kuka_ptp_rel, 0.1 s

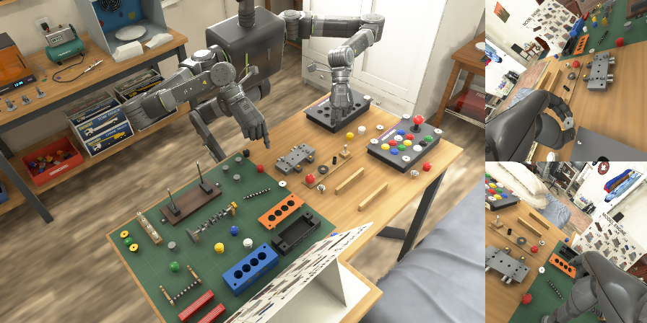R joints 101 77 -67 129 78 -86 51, 426 -300 993, 0 0 -100, 100 1 0, 72, tips 15 -12 123, 15 105 124, 6 44 74, -10 40 66, -21 39 59. L joints 95 41 -84 118 68 -63 37, 465 45 887, 0 -1 -100, -71 70 -1, 17, tips 15 -30 124, 24 -62 125, 6 -62 126, -10 -41 57, -21 -40 52. Torso joints 197. Base. Camera 1110 -813 1735, -59 39 -70, 63 77 -10

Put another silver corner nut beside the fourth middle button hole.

R: PTP_REL {A1 -0.02, A2 -0.04, A3 -0.02, A4 -0.07, A5 -0.03, A6 0.01, A7 -0.03}
R: GRIP(71.9)
L: PTP_REL {A1 0.11, A2 1.29, A3 -0.11, A4 1.14, A5 0.22, A6 0.17, A7 -0.09}
L: GRIP(2.1)
